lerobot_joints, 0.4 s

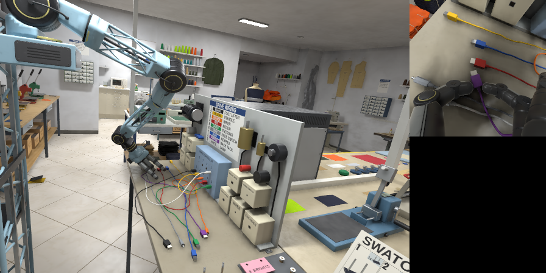R joints 1 105 35 106 18 -74 39, 531 294 13, 62 5 -78, 25 -96 15, 17, tips 0 -21 157, 30 125 157, 0 19 160, -30 125 157. Torso joints 949. Base. Camera 230 -982 565, 43 87 -24, 90 -41 11
{"j1.pos": 0.6, "j2.pos": 104.7, "j3.pos": 34.9, "j4.pos": 106.2, "j5.pos": 18.1, "j6.pos": -74.1, "j7.pos": 38.8, "grip.pos": 11, "thumb_x.pos": 0.0, "thumb_y.pos": -21.4, "thumb_z.pos": 157.4, "index_x.pos": 30.3, "index_y.pos": 124.7, "index_z.pos": 156.9, "middle_x.pos": 0.0, "middle_y.pos": 18.9, "middle_z.pos": 159.7, "ring_x.pos": -30.3, "ring_y.pos": 124.6, "ring_z.pos": 157.2, "t1.pos": 948.9, "forward.pos": 0.0, "left.pos": 0.0, "turn_left.pos": 0.0}

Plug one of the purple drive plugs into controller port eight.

{"j1.pos": 0.6, "j2.pos": 104.8, "j3.pos": 34.9, "j4.pos": 106.2, "j5.pos": 18.1, "j6.pos": -74.1, "j7.pos": 38.8, "grip.pos": 0, "thumb_x.pos": 0.0, "thumb_y.pos": -16.3, "thumb_z.pos": 154.9, "index_x.pos": 30.3, "index_y.pos": 122.2, "index_z.pos": 159.4, "middle_x.pos": 0.0, "middle_y.pos": 7.0, "middle_z.pos": 154.7, "ring_x.pos": -30.3, "ring_y.pos": 123.2, "ring_z.pos": 158.6, "t1.pos": 948.9, "forward.pos": 0.0, "left.pos": 0.0, "turn_left.pos": 0.0}
